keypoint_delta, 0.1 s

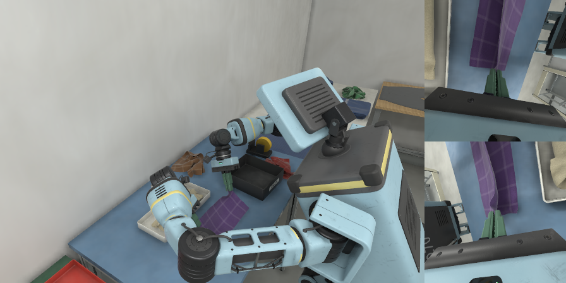R 64 743 900, 17 84 -52, -75 45 48, 2. L -60 743 710, 47 88 -6, 75 -44 -49, 2. Base. Camera 821, 0 50 86, 100 1 0

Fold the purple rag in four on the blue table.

R484518506512497499506502503 L487517508499501501506497496 B500500500
